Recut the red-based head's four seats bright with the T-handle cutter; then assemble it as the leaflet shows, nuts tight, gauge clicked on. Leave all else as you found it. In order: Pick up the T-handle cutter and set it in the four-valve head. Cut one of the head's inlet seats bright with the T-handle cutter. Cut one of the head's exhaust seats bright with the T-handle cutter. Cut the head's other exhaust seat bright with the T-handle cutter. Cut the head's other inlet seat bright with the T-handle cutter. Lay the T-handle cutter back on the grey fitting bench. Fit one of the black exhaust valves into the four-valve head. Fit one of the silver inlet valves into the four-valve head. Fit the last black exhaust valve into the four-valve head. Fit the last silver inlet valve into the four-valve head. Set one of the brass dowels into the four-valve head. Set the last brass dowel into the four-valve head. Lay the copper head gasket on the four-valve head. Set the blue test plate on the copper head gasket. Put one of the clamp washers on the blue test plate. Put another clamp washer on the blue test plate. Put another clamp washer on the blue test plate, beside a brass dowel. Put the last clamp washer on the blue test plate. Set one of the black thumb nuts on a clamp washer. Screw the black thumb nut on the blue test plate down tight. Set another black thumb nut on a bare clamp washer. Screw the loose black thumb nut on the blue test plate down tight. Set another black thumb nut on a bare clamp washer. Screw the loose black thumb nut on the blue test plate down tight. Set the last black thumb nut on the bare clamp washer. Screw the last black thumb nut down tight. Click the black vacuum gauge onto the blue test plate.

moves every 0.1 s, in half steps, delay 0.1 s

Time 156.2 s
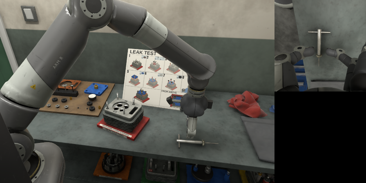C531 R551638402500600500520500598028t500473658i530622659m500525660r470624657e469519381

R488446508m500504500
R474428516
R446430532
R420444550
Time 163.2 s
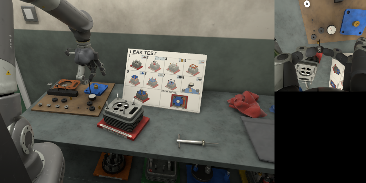C531 R444613461500600501532499595015t500478658i530606671m500517660r470601673e416499376

R589482424498510499500
R591480422498510499500
R590482422498510499500
R589486424498508499500
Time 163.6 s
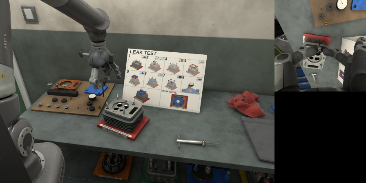C531 R464609444500600501540499592015t500478658i530606671m500517660r470601673e421495366

R579496432498506499500
R566510442498506499500
R545520462
R519524484
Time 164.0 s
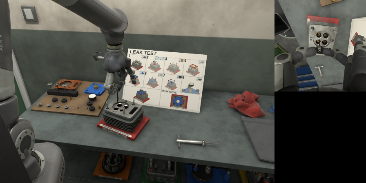C531 R480609430500600500544500590015t500478658i530606671m500517660r470601673e425494363

R503520497
R500510500500500500500
hold
hold
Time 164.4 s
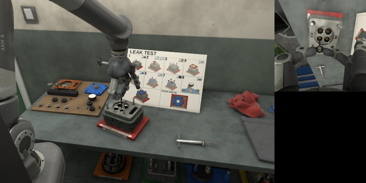C531 R482613429500600500544500590015t500478658i530606671m500517660r470601673e425495365

hold
hold
R500512500
R502526501
R502528501
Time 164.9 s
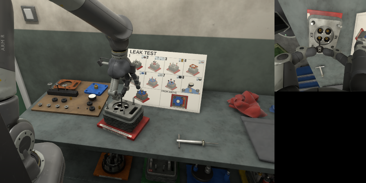C531 R482614429500600500544500590015t500478658i530606671m500517660r470601673e425495365

R501524498501500503500
R507518494506500511500
R513512490512500518500
R504506489516500502500
